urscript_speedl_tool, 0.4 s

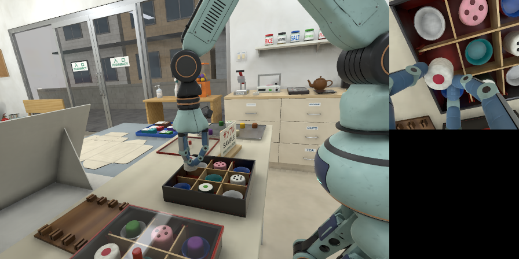R -20 237 513, 1 100 0, 38 0 -92, 23, tips 0 -48 146, 5 1 147, -6 2 147. Base. Camera 320, -2 27 96, 100 7 0

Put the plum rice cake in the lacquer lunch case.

speedl(in_tool([0.003, 0.003, 0.080, 0.00, 0.00, 0.00]), a=5)
rq_move(215)
set_thumb([0.000, 0.000, 0.000])
set_index([0.000, 0.000, 0.000])
set_middle([0.000, 0.000, 0.000])
set_base([0.000, 0.000, 0.000])
